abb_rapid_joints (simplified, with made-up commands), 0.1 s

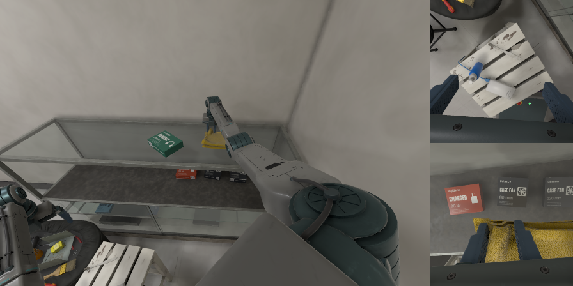R joints 61 29 34 14 -87 23, 759 -599 1054, 16 -6 -99, -72 -69 -8, 33. L joints 44 0 63 0 -107 0, 724 239 991, 0 0 -100, 0 -100 0, 110. Torso joints 894. Camera 120 -58 1617, 58 -52 -62, -67 -75 0
T_ROB_R: MoveAbsJ [60.7,28.7,33.7,14.5,-87.3,22.8], v10, fine, tool0;
T_ROB_R: g_MoveTo 33.0;
T_ROB_L: MoveAbsJ [44.2,0.0,63.0,-0.1,-107.1,0.0], v10, fine, tool0;
T_ROB_L: g_MoveTo 110.0;
Set_torso [894.4];

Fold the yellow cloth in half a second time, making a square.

T_ROB_R: MoveAbsJ [59.9,28.7,35.0,14.7,-87.4,23.1], v60, fine, tool0;
T_ROB_R: g_MoveTo 40.0;
T_ROB_L: MoveAbsJ [44.2,0.0,62.9,-0.1,-107.1,0.0], v10, fine, tool0;
